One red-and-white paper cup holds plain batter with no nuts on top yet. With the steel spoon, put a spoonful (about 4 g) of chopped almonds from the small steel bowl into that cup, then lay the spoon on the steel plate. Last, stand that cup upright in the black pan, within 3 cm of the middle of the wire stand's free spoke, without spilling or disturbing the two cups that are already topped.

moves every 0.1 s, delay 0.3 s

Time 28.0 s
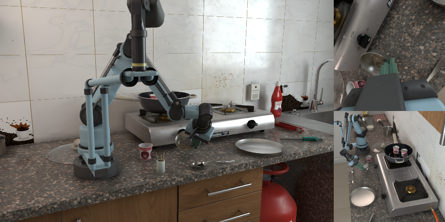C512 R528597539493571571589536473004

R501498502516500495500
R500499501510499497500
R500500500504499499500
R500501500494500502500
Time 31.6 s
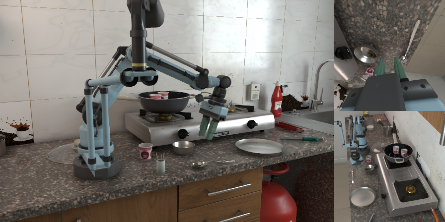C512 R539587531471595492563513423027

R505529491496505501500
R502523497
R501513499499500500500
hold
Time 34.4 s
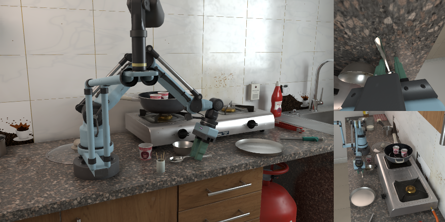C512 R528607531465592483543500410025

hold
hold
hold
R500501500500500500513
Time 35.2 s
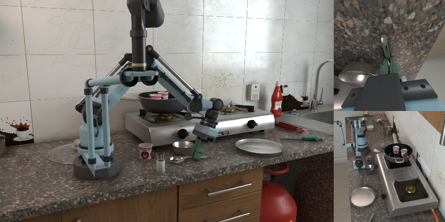C512 R528607531465592483543500410007

hold
hold
hold
R498500500500502500500
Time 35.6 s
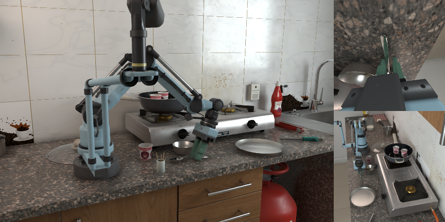C512 R528608531465592483543500410020

R495500500500504500500
R493499499500505500500
R493499499500505500500
hold
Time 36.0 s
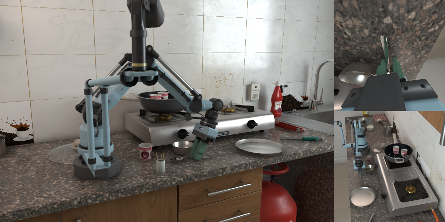C512 R527608531465592484542500409020

hold
hold
hold
hold
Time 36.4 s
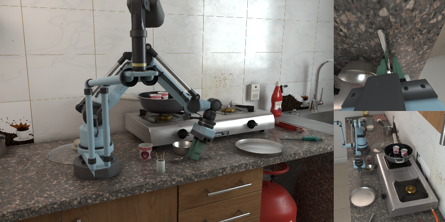C512 R525607531464592486537500407020

hold
hold
hold
hold
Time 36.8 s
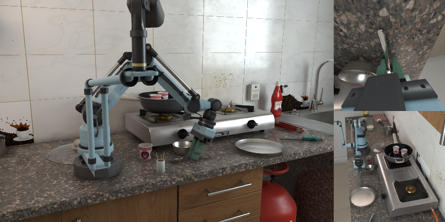C512 R525607531464592485537500407020

hold
hold
hold
hold
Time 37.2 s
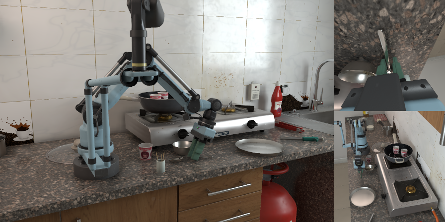C512 R525607531464592485537500407020

R500500500500500500494
hold
hold
hold
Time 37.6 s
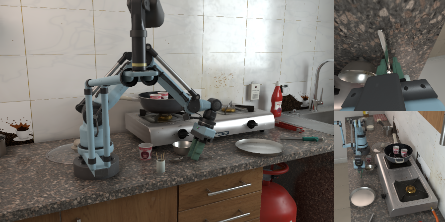C512 R525607531464592485537500407020

R500500500500500500495
hold
R500500500500500500497
hold
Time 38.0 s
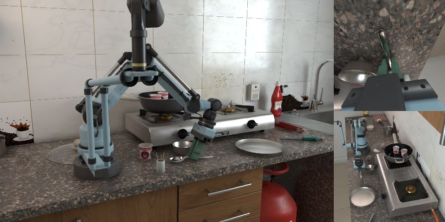C512 R525607531464592485537500407008

hold
hold
hold
hold
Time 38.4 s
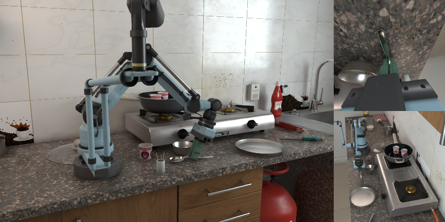C512 R525607531464592485537500407007

R500490500
R500477501501500500500
R501462504503500499500
R503453508505500498500
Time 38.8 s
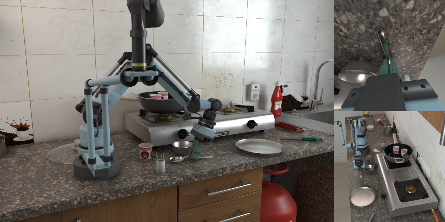C512 R525607531464592485537500407007

R506453518511500497500
R509459528518501495500
R511470536527501493500
R512480540533501492500
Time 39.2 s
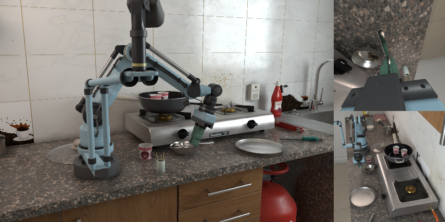C512 R526591534466593490537504407007

R511487537537499492500
R509491532538498493500
R507501524533497494500
R505511517526497495500
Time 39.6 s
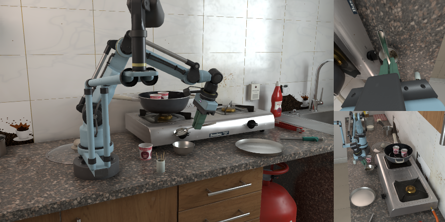C512 R530580548474593527538536415007

R503516510516498497500
R501517505508499499500
R500511502
hold
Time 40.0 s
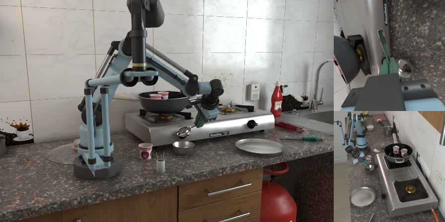C512 R533581557479575563545564438007

hold
R500500499
hold
R500506501503498500500
